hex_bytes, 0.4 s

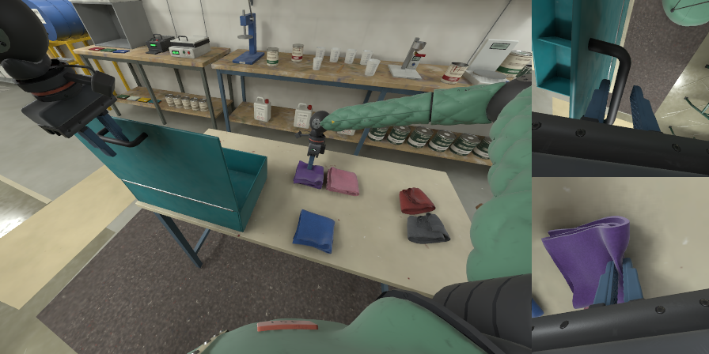R 208 594 640, -8 97 -23, 30 24 92, 9. L -324 240 326, 5 99 16, -30 16 -94, 29. Base. Head -12 46. Camera 625, 0 72 69, 100 0 0

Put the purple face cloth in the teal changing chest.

8046E562A7BA7FB7FDF398037FD800800800800BCA800800800800800
